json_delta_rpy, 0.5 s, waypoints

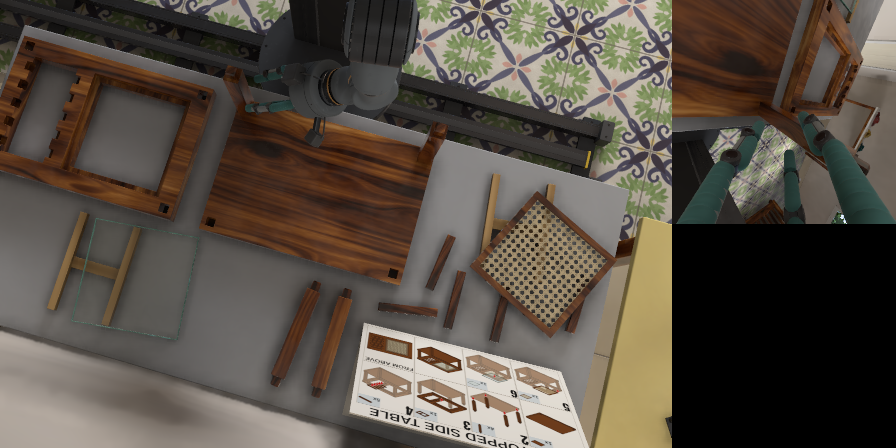R 352 -31 143, 3 -71 -70, 87 -33 37, 56. Base. Camera 735 231 1350, -15 -4 -99, -28 96 0

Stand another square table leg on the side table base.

{"arm": {"position": {"x": 174.1, "y": 60.4, "z": -25.4}, "rotation": {"roll": 4.9, "pitch": -8.1, "yaw": 9.0}, "grip": 0.39}}
